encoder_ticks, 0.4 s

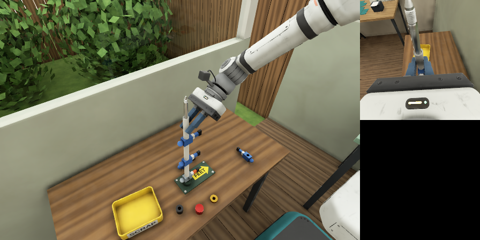R joints -26 35 103 77 51 54, 527 418 332, -7 81 -58, 100 8 -1, 18. Torso joints 529. Camera 174 643 751, 64 -37 -68, -52 -85 -3
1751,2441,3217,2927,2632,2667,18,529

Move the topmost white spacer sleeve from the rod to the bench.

1752,2386,3198,2871,2652,2758,0,529
